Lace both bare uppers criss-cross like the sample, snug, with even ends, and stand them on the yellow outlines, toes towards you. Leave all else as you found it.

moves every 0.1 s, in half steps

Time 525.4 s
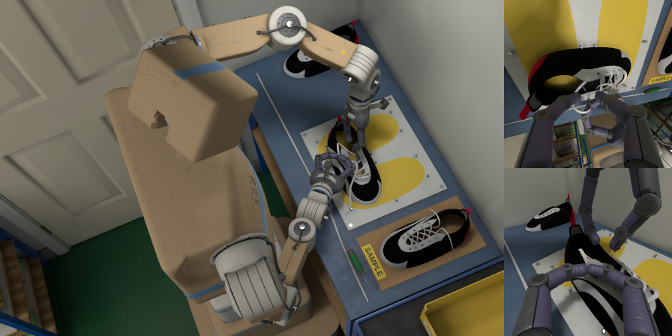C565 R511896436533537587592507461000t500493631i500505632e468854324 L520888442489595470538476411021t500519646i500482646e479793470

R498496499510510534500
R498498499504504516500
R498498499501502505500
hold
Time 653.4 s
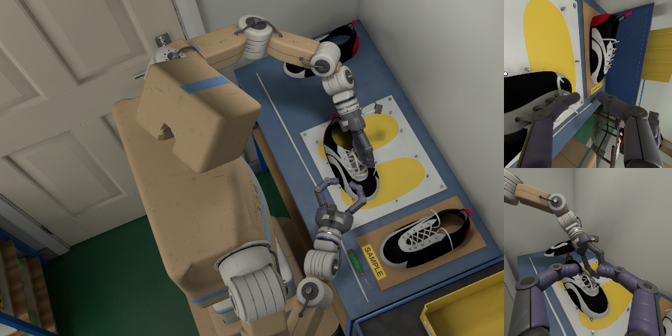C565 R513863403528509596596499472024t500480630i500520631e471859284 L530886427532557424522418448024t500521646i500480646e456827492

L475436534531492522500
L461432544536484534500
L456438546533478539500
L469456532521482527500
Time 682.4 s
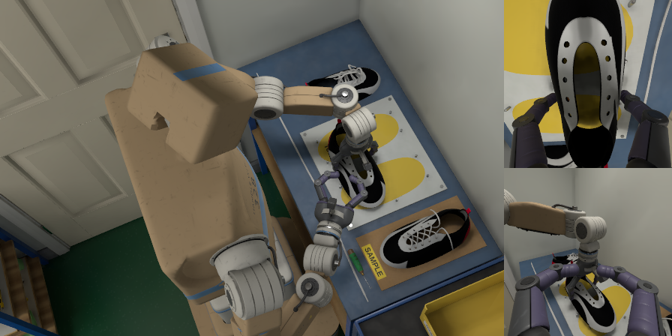C565 R513852403528509596596499472024t500480630i500520631e462850289 L521903436497600506407500462094t500556646i500445646e464833448

L497508501
L497508501
L497508501
L497508501
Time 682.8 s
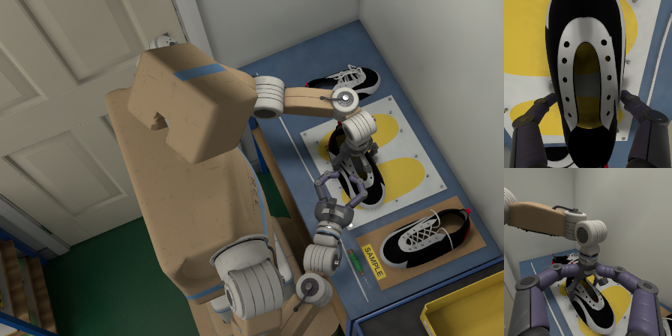C565 R513852403528509596596499472024t500480630i500520631e462850289 L521905436497600507407500462094t500556646i500445646e465832448

L497510501
L497510501
L497496501
hold
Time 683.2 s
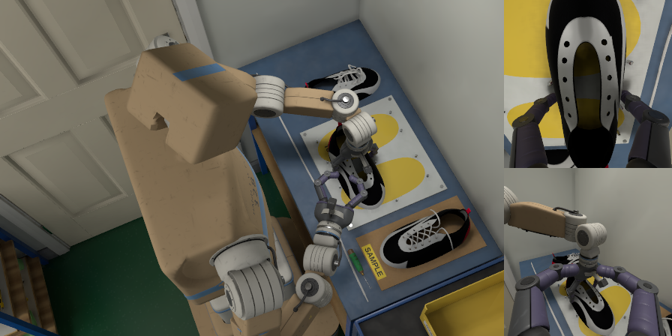C565 R513852403528508596596499472024t500480630i500520631e462850289 L521907436497600507407499462095t500557646i500445646e465832448

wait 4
Lt500486501i500520500
Lt500494501i500509501
Lt500501500i500499500
Lt500502500i500497500
Lt500504500i500496500
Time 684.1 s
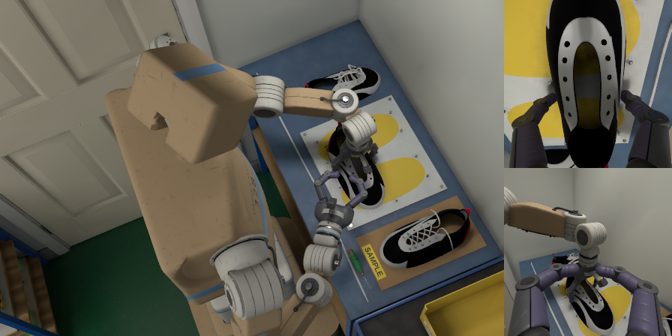C565 R513852403528509596596499472024t500480630i500520631e462850289 L521906436497600507407500462098t500558646i500443646e465832448

Lt500509500i500490500
Li500492500
Lt500504500
Li500499500
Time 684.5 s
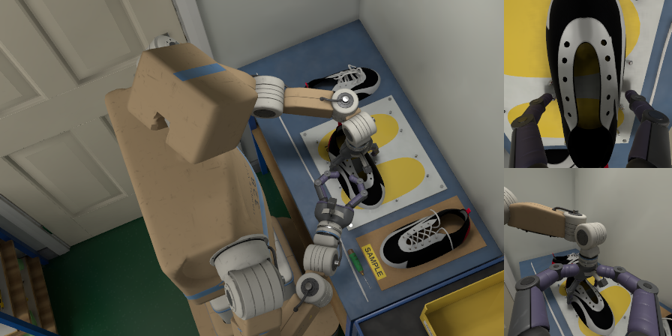C565 R513852403528509596596499472024t500480630i500520631e462850289 L521906436497600507407500462115t500567646i500435647e465832448

Lt500499500
hold
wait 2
L498498499e512486503
Le525472508
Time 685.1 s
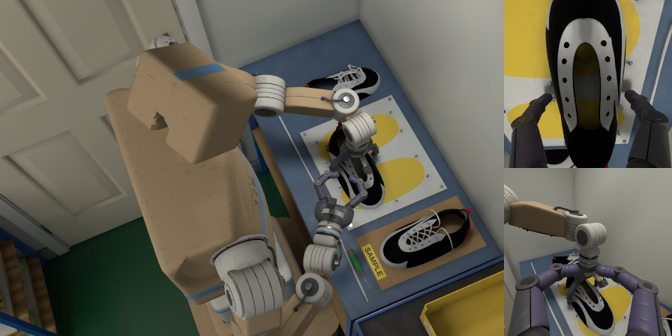C565 R513852403528508596596499472024t500480630i500520631e462850289 L521907435497600507407500462114t500566646i500435647e465832448

Le531462510
Le533458508
Le531456503
Le530458497
